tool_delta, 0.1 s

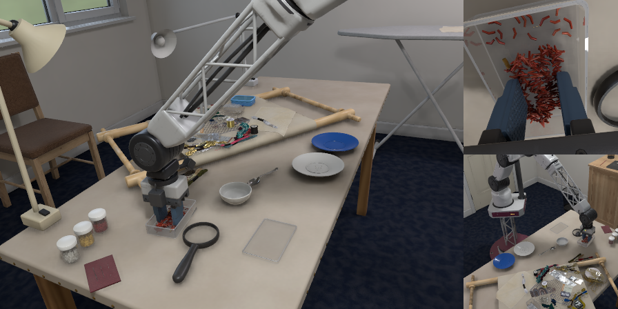R -186 518 738, 0 100 0, 95 0 -32, 33. Camera 540, -3 44 90, 100 7 0

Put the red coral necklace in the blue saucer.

R499501508500500500497
